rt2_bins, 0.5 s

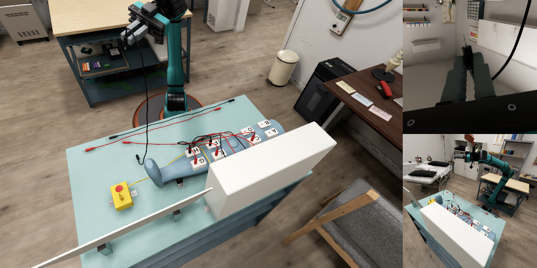R 378 -409 1349, 32 -94 -9, 91 33 -26, 11. Base. Camera 900 -668 1651, -40 47 -79, 69 72 7

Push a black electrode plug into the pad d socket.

0 145 190 85 135 117 122 255 128 128 128
